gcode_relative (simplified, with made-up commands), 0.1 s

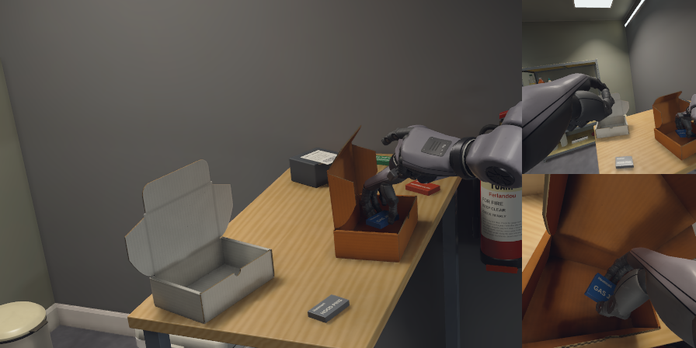R 448 -292 910, 0 -1 -100, 76 -65 0, 41, tips 15 17 125, 23 73 125, 5 74 125, -13 73 122, -33 73 109. L 400 173 1202, 26 -69 -68, -78 26 -57, 0, tips 32 -78 94, 27 -111 121, 5 -40 64, -11 -37 59, -27 -36 54. Base. Camera 493 1439 1665, 13 -93 -34, -99 -10 -11

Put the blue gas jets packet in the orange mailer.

T1 G91 G1 X0.9 Y0.2 Z-9.5 A0.0 B0.0 C0.0 S26.6
